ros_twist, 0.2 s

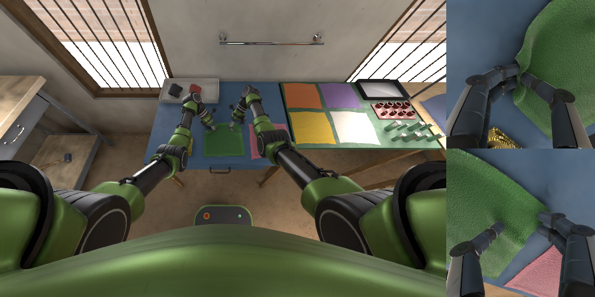R 653 -85 788, -1 2 -100, 63 -78 -2, 49, tips 0 -33 145, 12 34 147, -12 32 146. L 641 78 782, 11 -13 -99, -67 -74 3, 1, tips 0 8 143, 12 -10 145, -12 -9 145. Base. Head 0 63. Camera 99 0 1575, 45 0 -89, 0 -100 0

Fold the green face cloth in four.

right_twist: {linear: {x: -0.012, y: 0.012, z: -0.005}, angular: {x: -0.14, y: -0.07, z: 0.15}}
right_gripper: {position: 0.048}
right_thumb: {thumb_x: 0.000, thumb_y: 0.008, thumb_z: -0.001}
right_index: {index_x: 0.000, index_y: -0.009, index_z: 0.001}
right_middle: {middle_x: 0.000, middle_y: 0.000, middle_z: 0.000}
left_twist: {linear: {x: 0.000, y: 0.000, z: 0.000}, angular: {x: 0.00, y: 0.00, z: 0.00}}
left_gripper: {position: 0.000}
left_thumb: {thumb_x: 0.000, thumb_y: 0.000, thumb_z: 0.000}
left_index: {index_x: 0.000, index_y: 0.000, index_z: 0.000}
left_middle: {middle_x: 0.000, middle_y: 0.000, middle_z: 0.000}
cmd_vel: {linear: {x: 0.000, y: 0.000}, angular: {z: 0.00}}
head: {pan: 0.00, tilt: 0.00}
